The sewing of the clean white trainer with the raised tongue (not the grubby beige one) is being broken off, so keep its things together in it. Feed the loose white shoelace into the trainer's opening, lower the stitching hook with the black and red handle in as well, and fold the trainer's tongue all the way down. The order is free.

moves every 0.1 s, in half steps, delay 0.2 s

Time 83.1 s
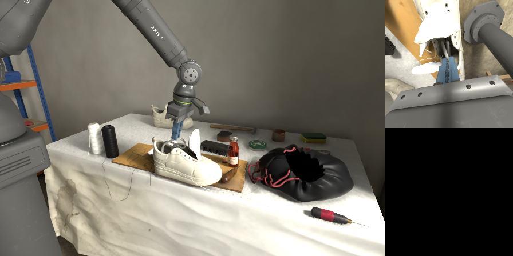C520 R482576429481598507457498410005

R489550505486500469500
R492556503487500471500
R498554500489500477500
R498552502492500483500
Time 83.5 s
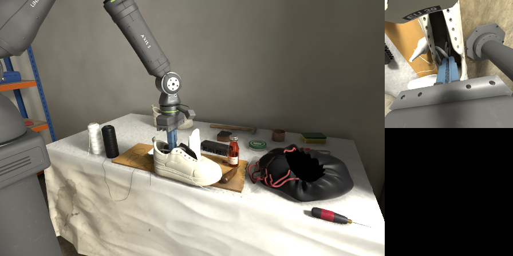C520 R479587430504600496457498410005

R498540502496500486500
R498526502501500492500
R498514500502500496500
hold
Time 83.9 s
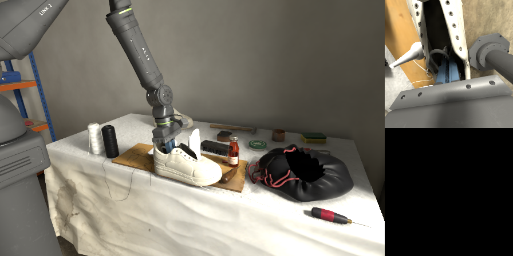C520 R479596430514599493457500410005

hold
hold
hold
hold
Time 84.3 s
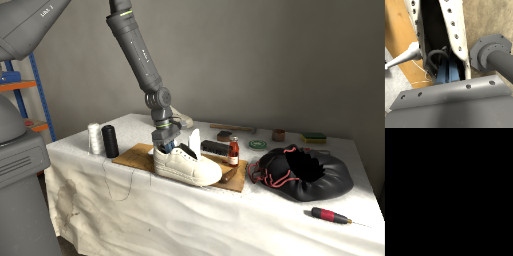C520 R479596430515599493457500410005

R502500500500500500510
hold
hold
hold
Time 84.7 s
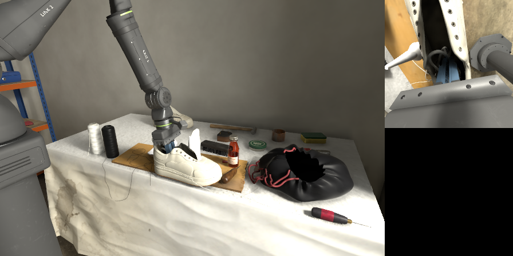C520 R479596430515599493457500410005

hold
hold
R498496502
R496480502
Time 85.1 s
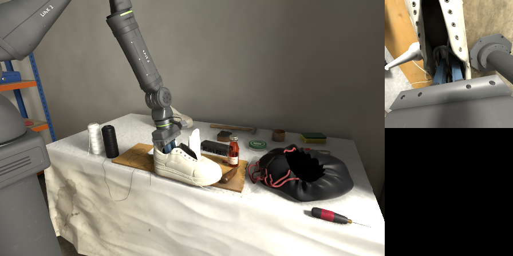C520 R479596430515599493457500410015

R496460502498500500500
R494438503
R492422503
R494414503502500500500
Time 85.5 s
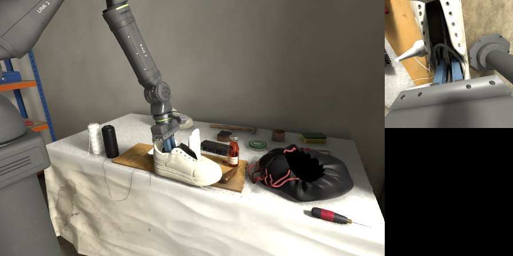C520 R478588431515599492457500410015

R500410502506498495500
R512404497511496489500
R525400491514496482521
R544406481514498478500
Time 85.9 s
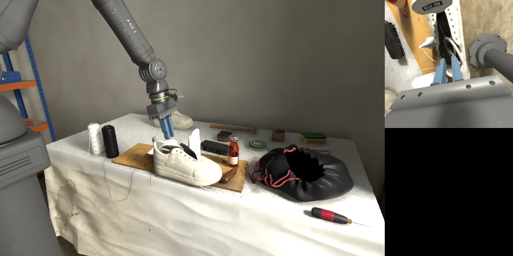C520 R478568431520598497459506409015

R561424471512502479500
R580450459510506481500
R591472449506508483500
R592490445505510487500
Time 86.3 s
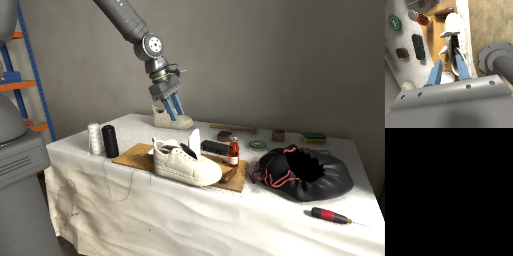C520 R491551425535594506460521411036

R594498445503510488500
R594502445501508488500
R594504445499508488500
R594506443499508490500
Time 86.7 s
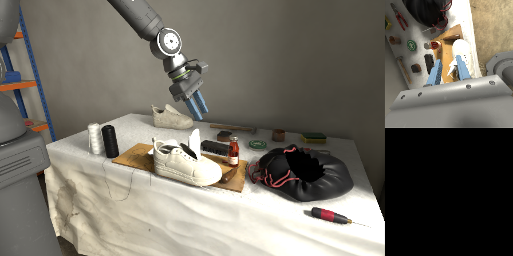C520 R512550413543590505456526414036

R594506443499506490500
R594508443497506490500
R592512443495506493500
R590512445495504493500
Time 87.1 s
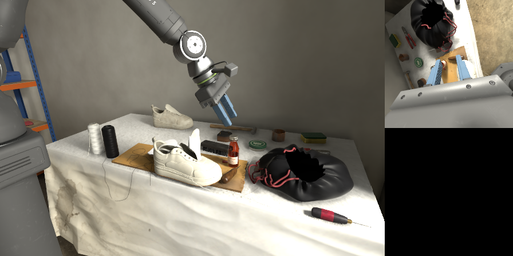C520 R532551400550587502454529416036

R592514443495504493500
R592516443495504494500
R588518445494504497500
R588524445492502497500
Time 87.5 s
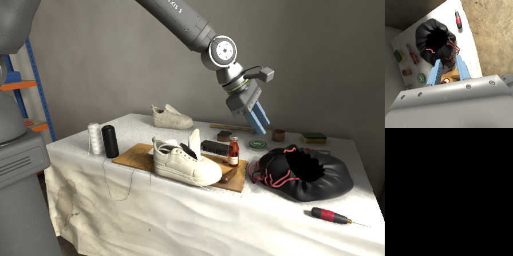C520 R552555388553585497452528417036

R585534448492502497500
R579550451492500501500
R566564458492498503500
R554582466493498505500
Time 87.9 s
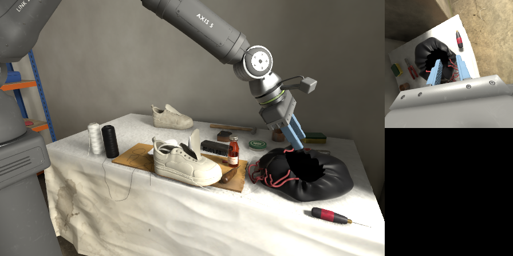C520 R571562376554584492451523416036

R539592473493498507500
R528596483493496509500
R517586488495496509500
R509566493497496506500
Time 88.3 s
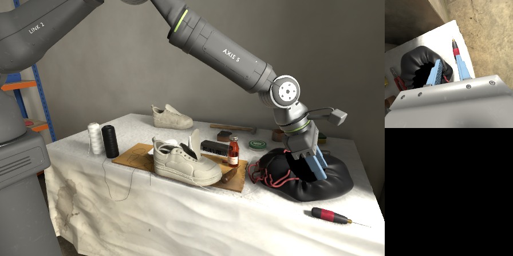C520 R580581370549586489452516414036

R506540495
R504518500498500500500
R500510500
R500502500
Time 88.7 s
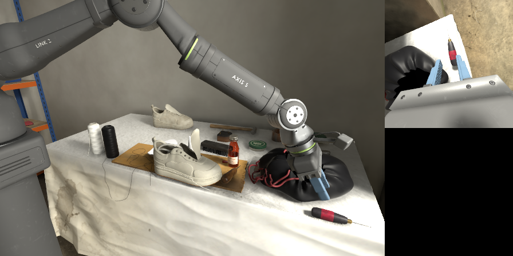C520 R582592369546588488453512413036

hold
hold
R508512497
R515526494
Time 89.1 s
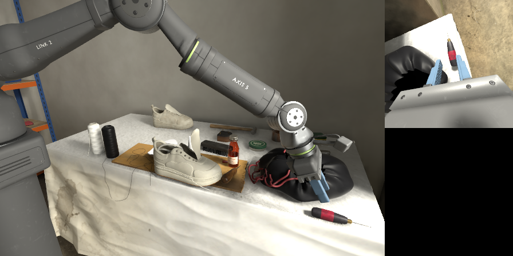C520 R582592369547588487453512413036

R519540490500502500500
R521542490
R513544492
R508538497
